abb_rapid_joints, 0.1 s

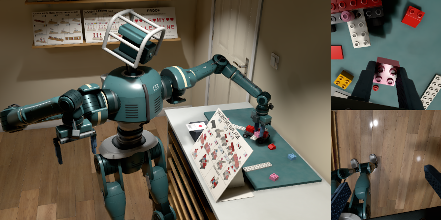R joints 133 80 -102 114 -70 115 -141, 331 -381 417, 0 0 -100, -2 -100 0, 110. L joints 68 107 -99 84 101 -60 59, 211 667 119, 1 0 -100, 100 -7 1, 30. Torso joints 470. Base. Camera 1366 -686 1136, -75 48 -46, 53 85 1
T_ROB_R: MoveAbsJ [133.3,80.0,-101.8,114.1,-69.5,114.7,-141.2], vmax, fine, tool0;
T_ROB_R: g_MoveTo 110.0;
T_ROB_L: MoveAbsJ [67.6,107.0,-98.8,83.9,100.9,-60.5,59.3], vmax, fine, tool0;
T_ROB_L: g_MoveTo 30.4;
Set_torso [470.4];
Set_base [0.0,0.0,0.0];

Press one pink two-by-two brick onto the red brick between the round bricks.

T_ROB_L: MoveAbsJ [68.8,109.5,-96.1,83.0,101.2,-64.8,43.0], vmax, fine, tool0;
T_ROB_L: g_MoveTo 20.4;
